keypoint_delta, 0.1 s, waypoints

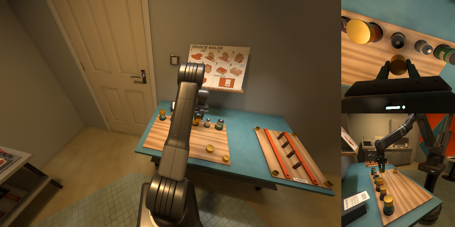R 219 661 721, 0 100 -1, 99 1 11, 45. Base. Camera 1540, 0 65 76, 100 0 0

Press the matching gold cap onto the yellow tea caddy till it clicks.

R498494547510501503490500501 B500500500
